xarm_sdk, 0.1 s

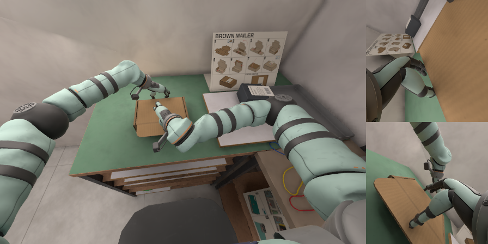R 476 28 108, 43 16 -89, 83 32 46, 81, tips 13 -10 103, 18 89 104, 4 90 105. L 646 29 58, 21 1 -98, -10 100 -1, 44, tips 12 -11 104, 18 -68 105, 4 -67 105. Base. Head -8 44. Camera 161 -11 502, 59 -10 -80, -14 -99 2
right.set_servo_cartesian([475.6, 27.7, 108.2, 152.8, 0.1, 110.9])
right.set_gripper_position(850)
right.move_thumb(12.6, -10.4, 103.3)
right.move_index(17.8, 89.2, 104.2)
right.move_middle(3.5, 89.5, 105.3)
left.set_servo_cartesian([646.4, 28.6, 57.9, -179.2, 11.9, -174.3])
left.set_gripper_position(463)
left.move_thumb(12.4, -11.1, 104.3)
left.move_index(17.8, -67.6, 105.3)
left.move_middle(3.7, -67.5, 105.2)
base.move(0.0, 0.0, 0.0)
head.move(-7.9, 43.9)

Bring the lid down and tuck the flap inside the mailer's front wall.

right.set_servo_cartesian([476.8, 27.0, 83.7, 149.1, 0.1, 110.9])
right.move_thumb(13.6, -11.2, 102.8)
right.move_index(17.6, 88.4, 104.3)
right.move_middle(3.6, 89.4, 105.2)
left.set_servo_cartesian([646.3, 28.6, 57.6, -179.2, 11.9, -174.2])
left.set_gripper_position(462)
left.move_thumb(13.3, -10.5, 104.3)
left.move_index(17.9, -67.7, 105.3)
left.move_middle(3.7, -67.0, 105.2)
base.move(0.0, 0.1, 0.0)
head.move(-7.8, 44.0)
